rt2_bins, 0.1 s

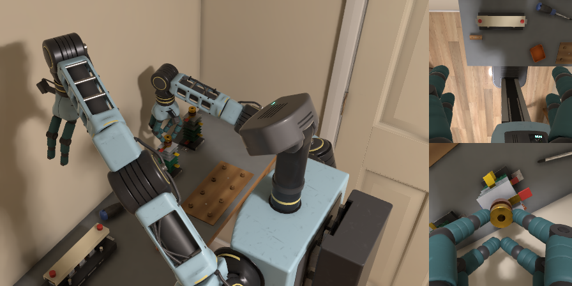R 614 -358 162, 3 -2 -100, 51 86 0, 21, tips 19 -17 131, 19 20 131, -19 7 128, -19 -8 128. L 505 119 514, 0 0 -100, 0 -100 0, 112, tips 19 66 131, 19 -66 131, -19 -66 131, -19 66 131. Base. Camera -214 786 1302, 38 -67 -64, -86 -51 3

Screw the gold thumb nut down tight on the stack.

0 125 126 128 128 128 85 243 128 127 129 128 130 130 128 129 129 128 127 129 128 128 128 128 128 128 0 128 128 128 128 128 128 128 128 128 128 128 128 128 128 128
